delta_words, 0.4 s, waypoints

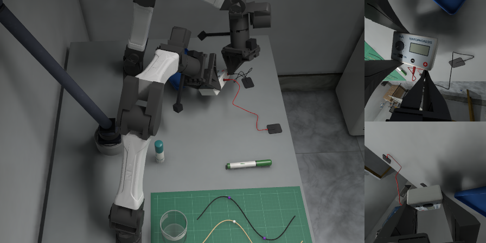R 86 1042 833, 69 68 25, -71 56 43, 65. L 150 1009 877, 12 88 -46, 64 28 71, 5. Camera 1121, 0 83 56, 100 0 0

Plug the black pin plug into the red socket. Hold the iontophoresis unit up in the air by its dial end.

R left 1 close 10 L left 1 tipaway 0 open 15
